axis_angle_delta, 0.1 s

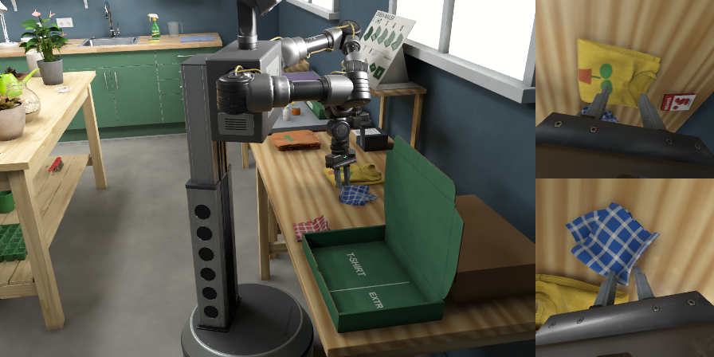R 378 75 863, 14 -11 -98, -71 -71 -2, 30. L 409 271 951, 9 -11 -99, 94 34 5, 51. Base. Camera 459 -1657 1658, -19 89 -41, 98 20 -2

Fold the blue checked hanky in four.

right position: -0.1 0.0 0.1; rotation: 0.16 0.10 0.98 0.1; gripper: 3.0
base: 0.0 0.0 0.0
